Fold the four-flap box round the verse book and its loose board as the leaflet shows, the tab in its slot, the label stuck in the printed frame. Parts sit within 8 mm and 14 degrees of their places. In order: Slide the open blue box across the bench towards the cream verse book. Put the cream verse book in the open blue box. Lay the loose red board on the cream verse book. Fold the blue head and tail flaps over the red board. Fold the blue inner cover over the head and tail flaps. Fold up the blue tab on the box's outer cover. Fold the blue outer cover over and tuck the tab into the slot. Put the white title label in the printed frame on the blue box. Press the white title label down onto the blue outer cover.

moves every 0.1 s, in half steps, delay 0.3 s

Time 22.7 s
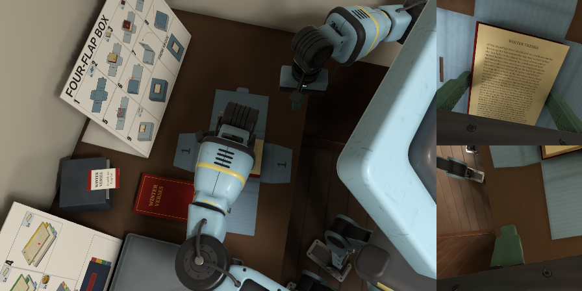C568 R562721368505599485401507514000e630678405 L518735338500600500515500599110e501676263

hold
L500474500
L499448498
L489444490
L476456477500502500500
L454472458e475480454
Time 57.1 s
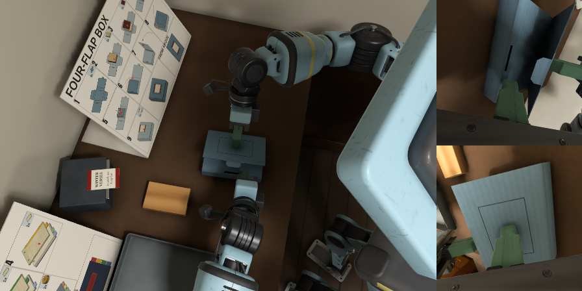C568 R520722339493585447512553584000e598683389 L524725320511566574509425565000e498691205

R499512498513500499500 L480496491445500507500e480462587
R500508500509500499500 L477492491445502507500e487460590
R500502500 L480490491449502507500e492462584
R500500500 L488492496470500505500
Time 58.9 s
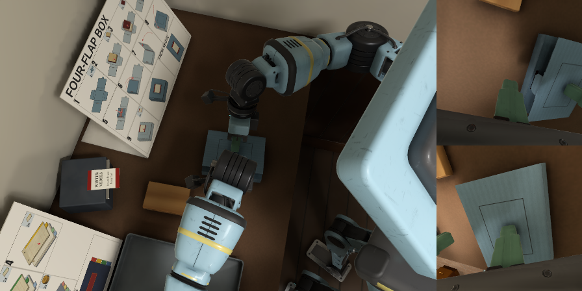C568 R520725338495592461512539591000e595681388 L515721311502599512515488598000e491673231

hold
hold
hold
R501502502
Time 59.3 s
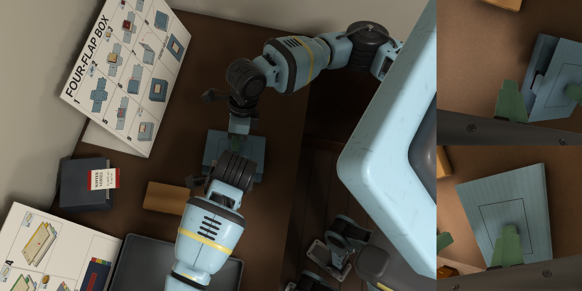C568 R520725339495592461512540591000e595680388 L515721311502599512515488598000e491673231

R500502504
hold
R500504500
R499506498
R499506498
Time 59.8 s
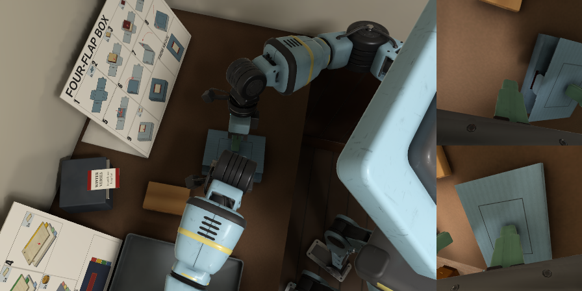C568 R520725339495592461512540591000e595681388 L515721311502599512515488598000e491673231

R501506497
R500508496
R500510496
R499512498
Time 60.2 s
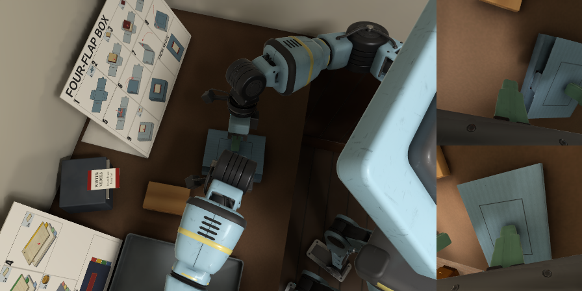C568 R520726339495592461512539591000e595681388 L515721311502599512515488598000e491673231

hold
R501508502
hold
hold
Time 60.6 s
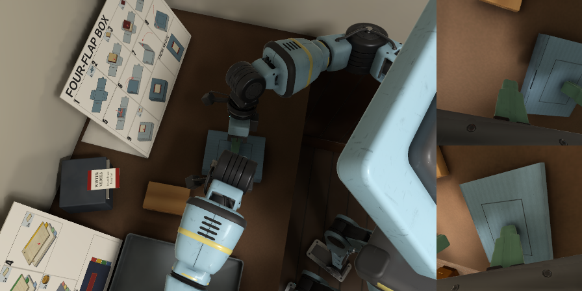C568 R520728338495592461512540591000e595682388 L515721311502599512515488598000e491673231

R501484502
R500462504501498502500
R500458514503488515500
R506472527504476528500
R507480536506472534500
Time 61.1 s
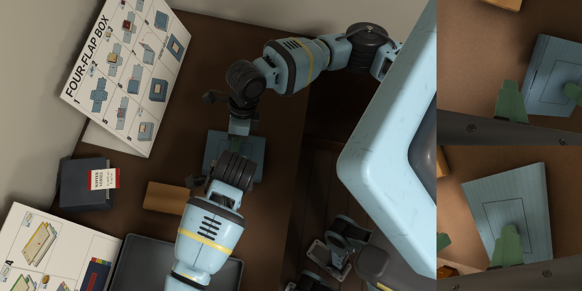C568 R520724339495592461512539591000e595680388 L515722311502599512515488598000e491673231

R507482536506470534500
R505480533506470534500
R505482530505472533500e543498527
R503490519503484519500
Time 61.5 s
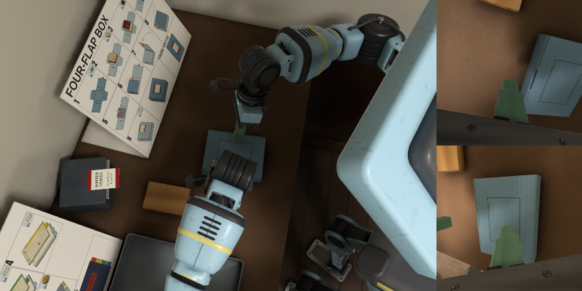C568 R521719345482591462488536592000e601680393 L515721311502599512515488598000e491673231

hold
R500500500
R500500500500500500500
hold
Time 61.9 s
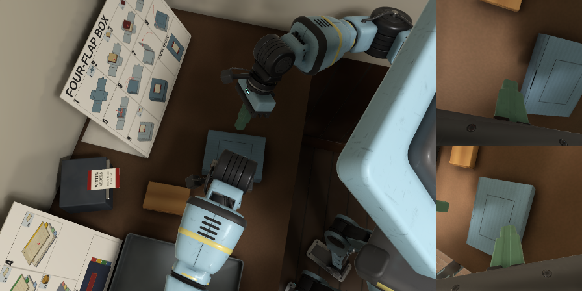C568 R522716350471588461467529590000e609679398 L515721311502599512515488598000e491673231

B499500500
B491499500
L500500500 B476498500
B461498500
B451497499
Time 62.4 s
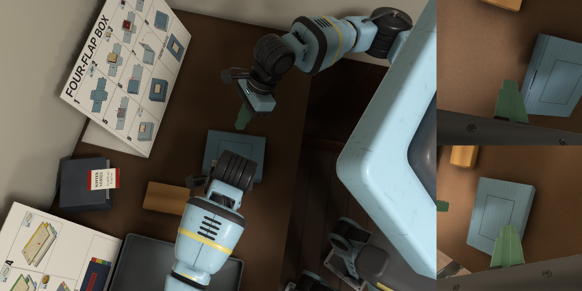C568 R523716349472588461467529590000e611679397 L515722311502599512515488598000e492673231

B448497499
B453497500
B463498500
B478499500
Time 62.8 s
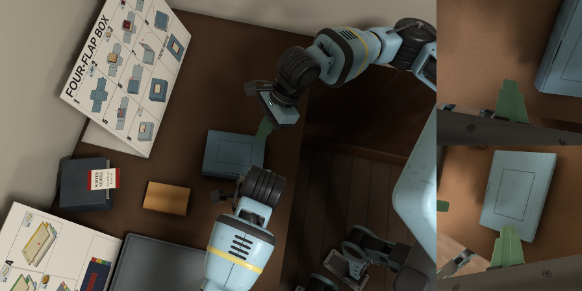C568 R541716339471588461467529590000e628679387 L533721300502599512515488598000e509673221

hold
hold
hold
hold
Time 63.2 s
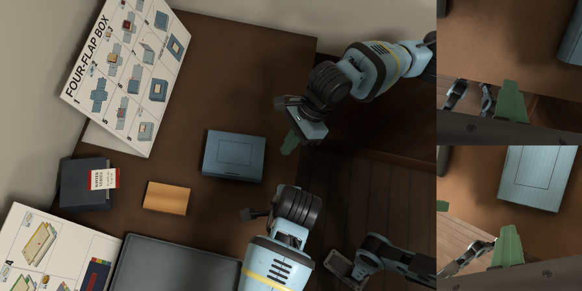C568 R551715332471588462467529590000e637679381 L543721294502599512515487598000e518673215

hold
hold
hold
R465500523 L461498513493518512514
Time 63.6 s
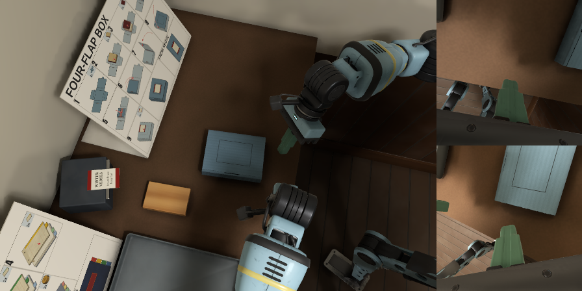C568 R549716333471588462467529590000e636679381 L541721295502599512515488598000e517673215

R430498543 L425494525485536524508
R417500549 L411492532482542528500
R417502549 L411492532482542528496
R422498548 L416492528482540528500e505468540
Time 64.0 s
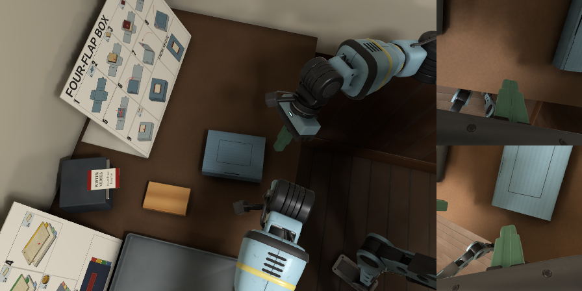C568 R544716336471588461467529590000e634679380 L536721297497600509525492597006e517672216

R425498546 L419492529484540527500e506468539
R450498530 L415492531484540527500e508474538
R480500510 L412490533484542530505e510478537
L413490535484542530500e510482534
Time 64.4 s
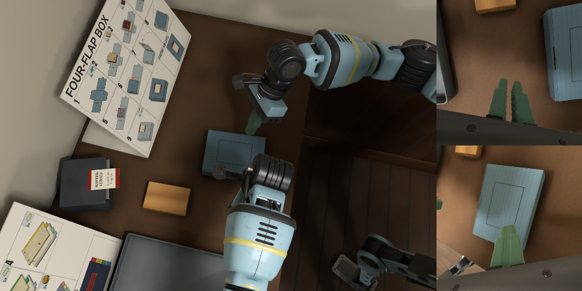C568 R527716347472588461467530590000e621676372 L517719303478597499553513584009e519666226

L414488537484542530503e511484531
L411490536484542530500e511488531
L411490536484542530503e511490528
L411490536484544530500e510494527
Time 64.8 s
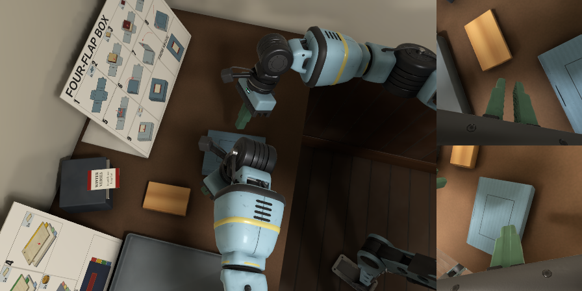C568 R523716350471588461467529590000e615674367 L498717311457590497571536561017e521661234

L412490538484544530500e511498524
L416492533484542530500e509504521
L420492523484542530500e504500509
L418498498490528528500e496508491
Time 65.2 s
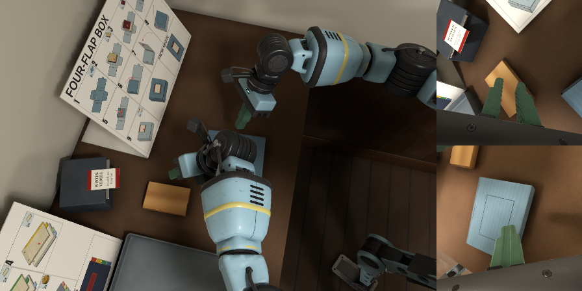C568 R522716350471588461467529590000e615674367 L478714318439579503576558530020e523659241

L415502472496510527503e492514481
L440506470499502517500
L477502486
R501500502
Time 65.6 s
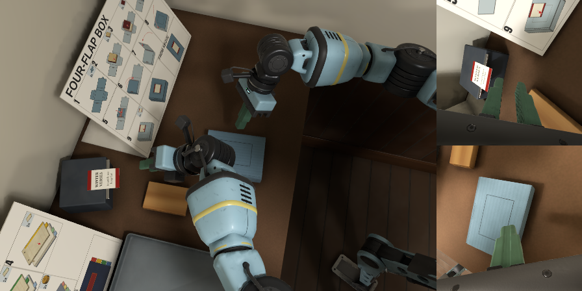C568 R522716350471588461467529590000e615674367 L458713320423563511564577505022e524660242

hold
hold
hold
hold
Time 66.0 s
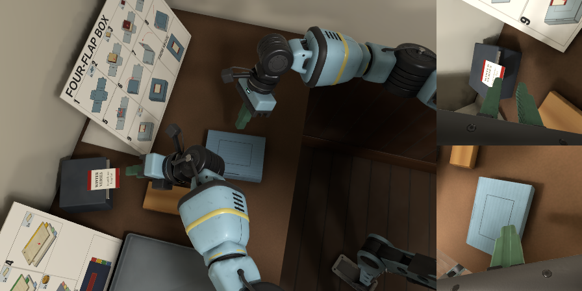C568 R522716350471588461467529590000e615674367 L455713318422561511562578505023e523661241

L488506493497498521500
L478510488495496544500
L475512488495498551500
L476508489496498548500
L476506492497498535500
L473506496499498520500
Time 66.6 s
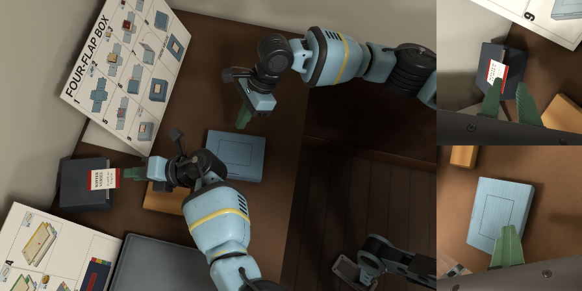C568 R522716350471588461467529590000e615674367 L453714317413548509548587504023e524663242

L471508500
L472508501499500503477
L484500501
L496494501
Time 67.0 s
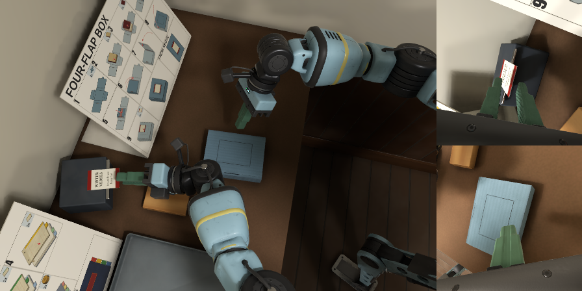C568 R522716350471588461467529590000e615674367 L446716315403523507523597502023e528672247

L500492500
hold
L500500500
hold
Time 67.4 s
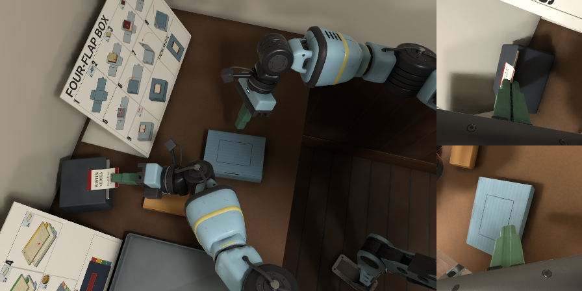C568 R522716350471588461467529590000e615674367 L443716315403522508522598502000e528672248

hold
L523484502e491476489
L545472504e485460481
L565472508500502500500
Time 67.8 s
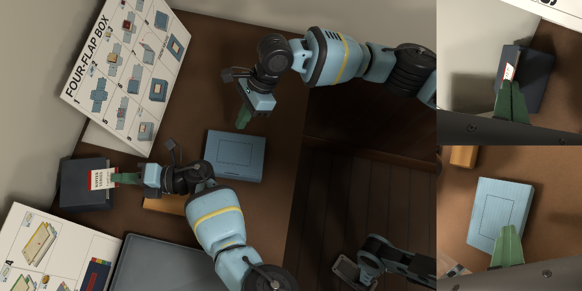C568 R522716350471588461467529590000e615674367 L443715315403522508522598502000e528672248

L574484514499504498500
L582498520499506498500
L591504527502508499500
L596508531502510499500e505494511
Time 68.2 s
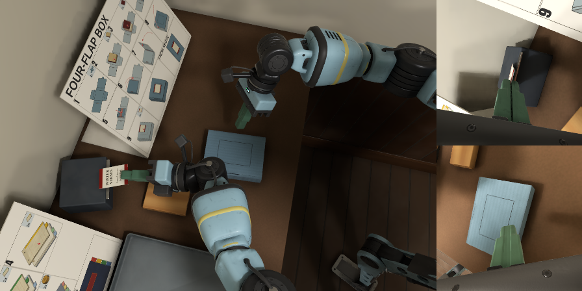C568 R522716350471588461467529590000e615674367 L452711316403522509522597502000e526666245

L598508529499510498500e509494521
L598510529499508498500e512500523
L595510529499508498500e514504525
L595510529499510498500e516506528
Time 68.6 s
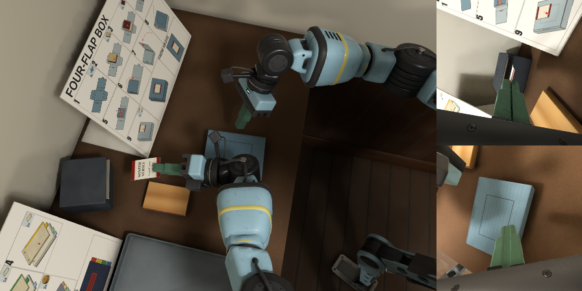C568 R522716350471588461467529590000e615674367 L471712321404523515523597501000e525664245

L595510529500510500500e519508529
L595508529502508499500e523508535
L595510529499508498500e526510536
L592510528499510498500e528512539
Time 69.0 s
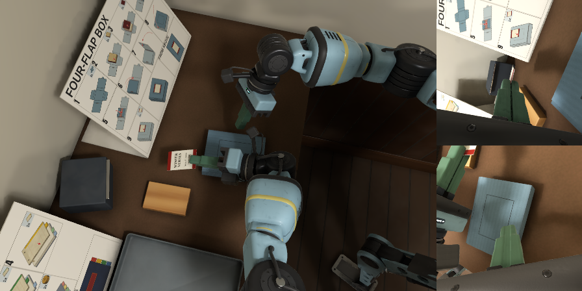C568 R522716350471588461467529590000e615674367 L492714328405524521525597498000e528664250

L586512525500508500500e530514535
L564522518500506500500e525520527
L536524512e518518517
L515520505
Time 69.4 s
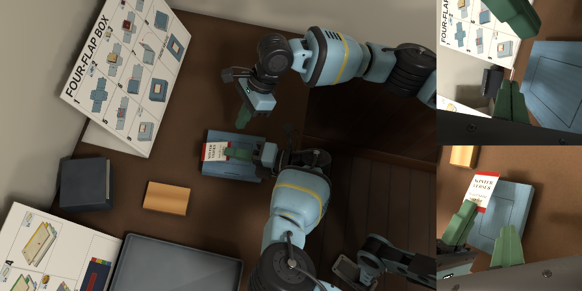C568 R522716350471588461467529590000e615674367 L514716334407525528525597497000e534666258

hold
hold
hold
hold
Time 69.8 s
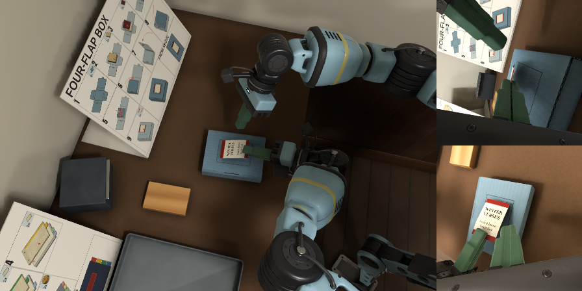C568 R522716350471588461467529590000e615674367 L523720337408525530525597496000e538670262

hold
L497500499
hold
hold
hold
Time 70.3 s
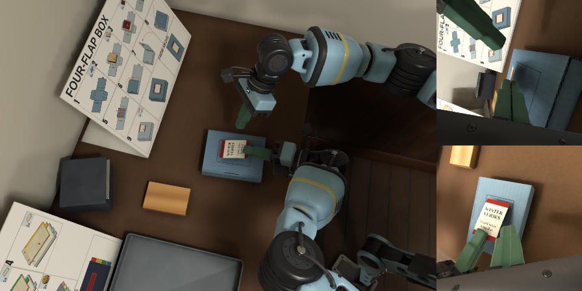C568 R522716350471588461467529590000e615674367 L523720337408525530525597496000e538670262

R489508483 L502508499500502500500
R477516468 L501516497
R471520459 L501520497
R470518462 L500516500
R472518464
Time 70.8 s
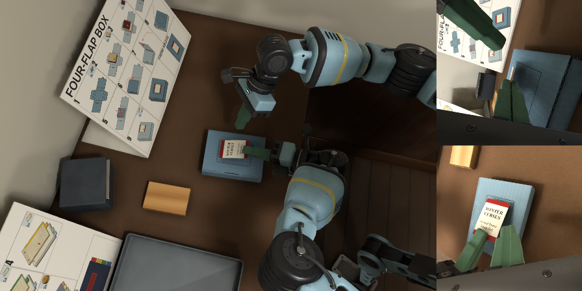C568 R522716349471588461467529590000e614674366 L523721337408525531525597496000e538670262

R475518466 L500502500
R485518477
R491516489
R496516498
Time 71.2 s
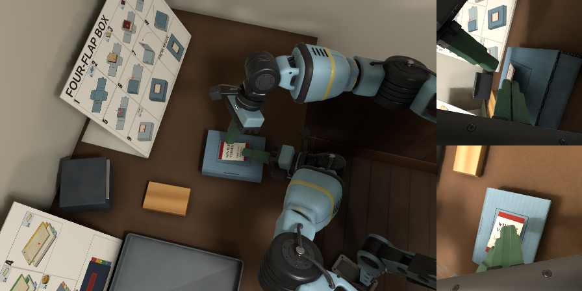C568 R515721340471588461467529590000e608675359 L523724336408525531525597496000e539673262

R500516500
R500516500
R500512500
R500506500
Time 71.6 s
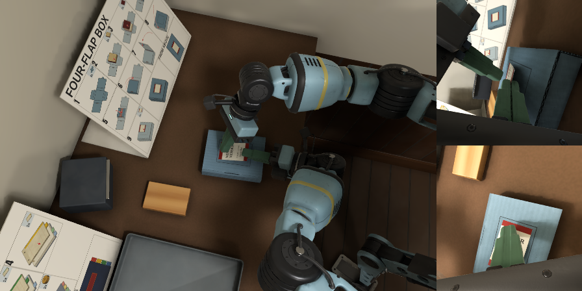C568 R513724337471588461467529590000e605676355 L523724336408525531525597496000e539673262

hold
hold
R500506500 L500498500500500500514
R500508500 L500498500500500500507
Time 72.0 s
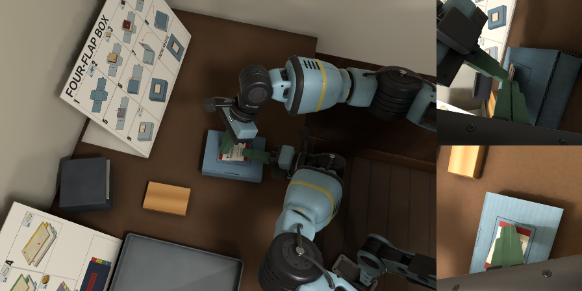C568 R513727337471588461467529590000e605678355 L523724336408525531525597496000e539673262

L500498500
L503500501
L509500499
L516500499
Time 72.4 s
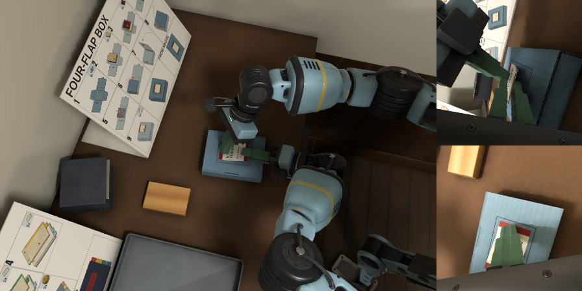C568 R513727337471588461467529590000e606678355 L523724336408525531525597496004e538672262

L519498497
L522496497
L531492496
L537488490499500498526e504490507
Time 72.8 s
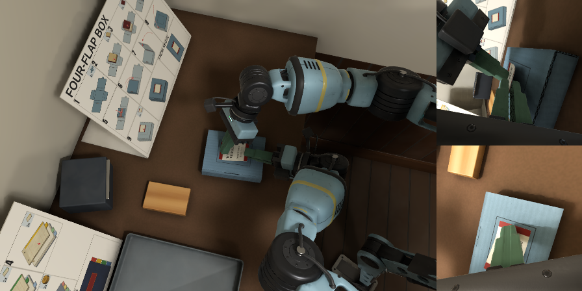C568 R513727337471587461467529590000e606678355 L526724336408525531525597496004e539673262

R500500500 L519480464496500483500e473474477
R504494499e506492513 L497472437495500467540e444464439
R522492497 L486466423495500460532e433464415
R542496494 L488466422494500458540e437464407
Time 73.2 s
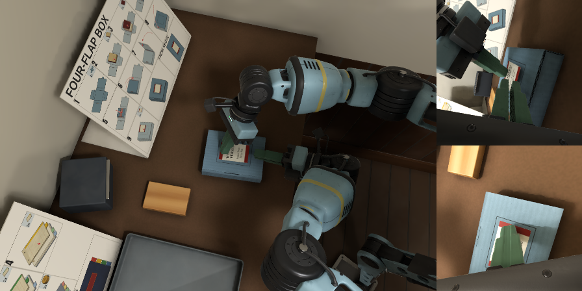C568 R513727337471587461467529590000e606678355 L533721334409527532527596495016e538670262

R534510497500500500500 L489468424494498458528
R512516500 L489470428495498463500
R499510498 L491480453496500476500
R499508498 L496494483
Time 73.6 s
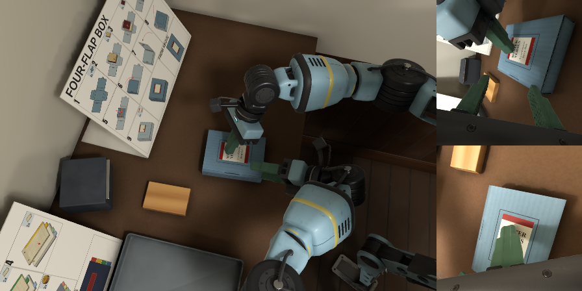C568 R517726336471588462468529590000e610678361 L530715319419551530551585492066e527664248

R499500498
R503494498
R526492495
R543496493
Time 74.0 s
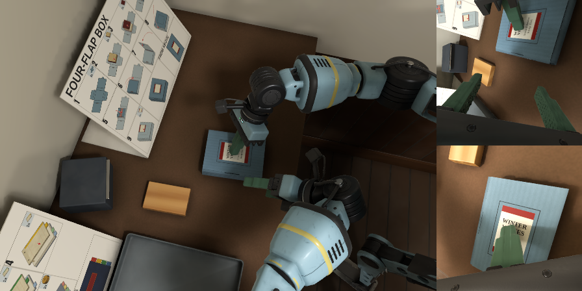C568 R519727336471588462468529590000e612680362 L529711309430566528566574490080e521661235

R532508498
R511516498
R499512498
hold
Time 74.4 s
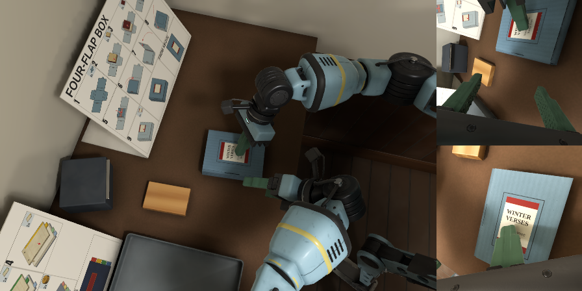C568 R525726335471588462468529590000e618681367 L529711310430566528566574490080e521661235

hold
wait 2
L498502501
hold
hold
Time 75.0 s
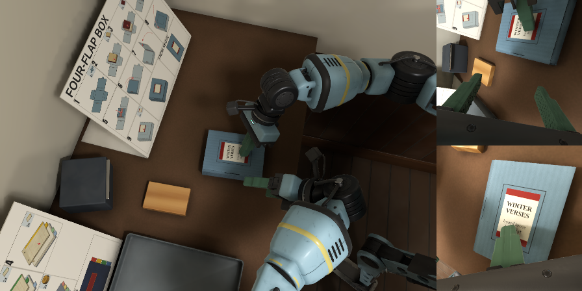C568 R526727335471588462468529590000e618682368 L529711310430566528566574490080e521661235

hold
R499484498
R501460504500500500540
R512444533
R526444562500500500540
R531446577500500500540e532468534
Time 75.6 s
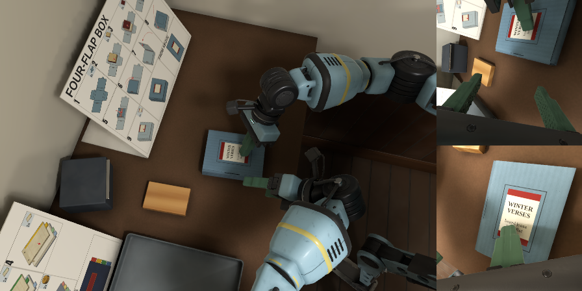C568 R525723336471588462468529590000e618680368 L529712310430566528566574490080e521661235

R529450574500498500540e529468529
R518468546500500500536
R504492514499500498500
hold
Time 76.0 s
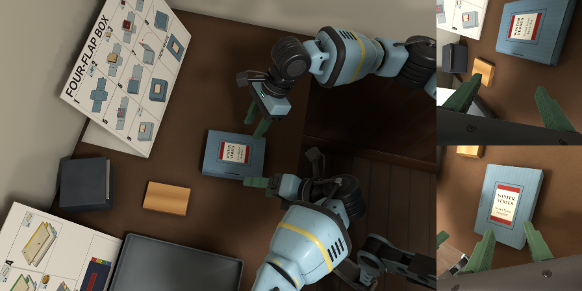C568 R531712349470588462467528590051e623675373 L529711310430566528566574490080e521661235

R499500498
L500500500
hold
hold
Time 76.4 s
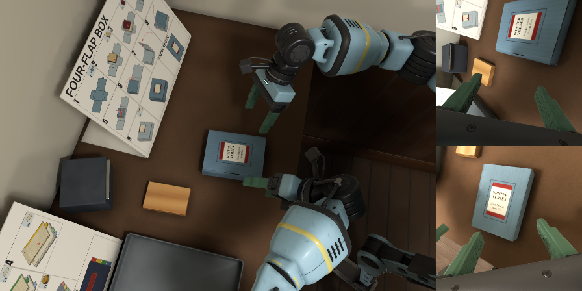C568 R532710352471588461467529590080e624673375 L529712310430566528566574490080e521661235

hold
hold
hold
hold
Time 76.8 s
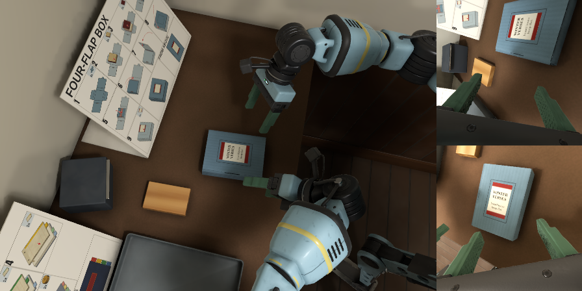C568 R532710352471588461467529590080e624673375 L529711310430566528566574490080e521661235

hold
hold
hold
hold
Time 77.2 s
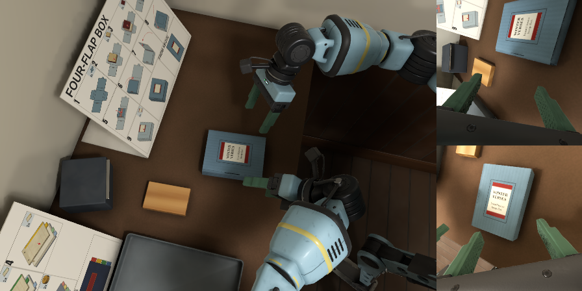C568 R532710352471588461467529590080e624673375 L529711310430566528566574490080e521661235

done
